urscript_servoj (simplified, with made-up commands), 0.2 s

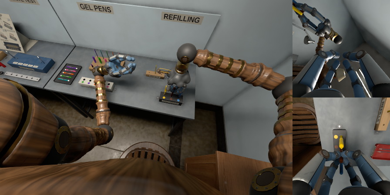R joints 38 74 -94 121 74 -95 128, 540 -69 138, 1 -1 -100, 71 -71 1, 6, tips 0 -12 178, 12 -1 178, 0 13 178, -13 1 178. L joints 20 9 4 96 125 -103 -154, 557 203 293, 0 -87 50, 100 -1 -1, 22, tips 0 21 179, 21 0 179, 0 -21 178, -20 0 179. Torso joints 366. Camera 97 15 773, 47 10 -87, 22 -98 0
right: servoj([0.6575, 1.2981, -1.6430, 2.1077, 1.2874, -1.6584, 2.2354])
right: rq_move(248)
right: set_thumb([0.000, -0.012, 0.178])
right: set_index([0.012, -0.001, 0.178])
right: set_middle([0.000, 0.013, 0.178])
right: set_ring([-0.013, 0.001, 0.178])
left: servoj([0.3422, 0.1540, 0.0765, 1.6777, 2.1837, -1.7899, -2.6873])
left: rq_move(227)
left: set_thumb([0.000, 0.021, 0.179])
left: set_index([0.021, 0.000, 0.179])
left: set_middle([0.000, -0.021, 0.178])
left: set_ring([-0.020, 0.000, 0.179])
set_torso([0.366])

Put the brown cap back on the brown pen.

right: servoj([0.6579, 1.2844, -1.6645, 2.0934, 1.2696, -1.6458, 2.2246])
right: rq_move(255)
right: set_thumb([0.000, 0.010, 0.162])
right: set_index([-0.020, 0.001, 0.153])
right: set_middle([0.000, -0.020, 0.153])
right: set_ring([0.022, 0.000, 0.153])
left: servoj([0.3414, 0.1580, 0.0758, 1.6741, 2.1823, -1.7875, -2.6861])
left: set_index([0.020, 0.000, 0.179])
set_torso([0.365])
